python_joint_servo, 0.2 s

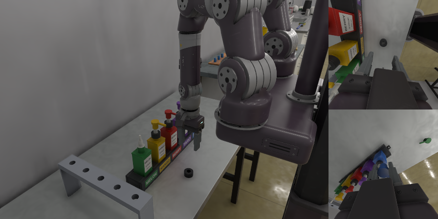R joints 6 20 34 96 0 29 22, 429 -226 265, 0 0 -100, -46 -89 0, 30. L joints -29 18 57 107 2 -3 -67, 264 76 156, -1 0 -100, -100 6 1, 56. Torso joints 852. Base. Camera -80 731 688, 50 -73 -46, -83 -56 -3
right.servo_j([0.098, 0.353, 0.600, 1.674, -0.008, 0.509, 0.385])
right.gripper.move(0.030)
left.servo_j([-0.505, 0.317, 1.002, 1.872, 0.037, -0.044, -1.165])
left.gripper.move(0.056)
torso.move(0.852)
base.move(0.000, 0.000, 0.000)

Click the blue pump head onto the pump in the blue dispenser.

right.servo_j([0.021, 0.297, 0.576, 1.768, 0.008, 0.505, 0.431])
right.gripper.move(0.021)
left.servo_j([-0.502, 0.530, 1.044, 1.722, -0.016, -0.159, -0.841])
torso.move(0.854)
